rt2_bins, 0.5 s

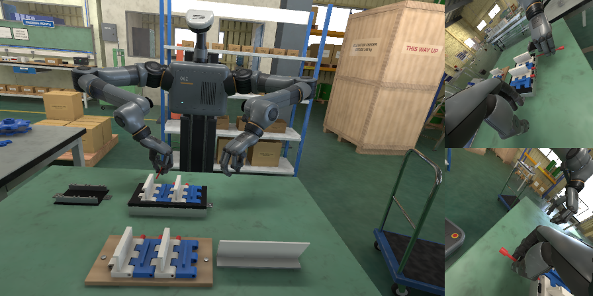R 500 -103 52, 3 0 -100, -1 100 -1, 1, tips 17 36 123, 24 54 125, 6 54 124, -13 42 57. L 565 149 100, 0 1 -100, -58 81 1, 29, tips 17 -24 123, 26 -70 125, 6 -69 125, -13 -40 66. Base. Camera 1299 59 458, -93 6 -36, 4 100 8

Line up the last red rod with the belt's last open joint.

0 136 137 122 128 128 128 255 128 128 128 128 128 128 128 128 128 128 128 128 128 128 128 128 128 128 177 128 128 128 128 128 128 128 128 128 128 128 128 128 128 128
